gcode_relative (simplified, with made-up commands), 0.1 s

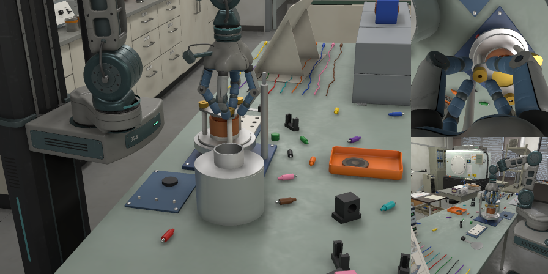R 448 -24 150, 0 0 -100, -13 99 0, 37, tips 0 -28 157, 28 0 157, 0 28 157, -28 0 157. Base. Camera 904 -1099 567, -40 83 -39, 91 42 -4

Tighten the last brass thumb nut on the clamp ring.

G91 G1 X-0.2 Y-0.6 Z0.1 A0.0 B0.4 C12.9 S37.4
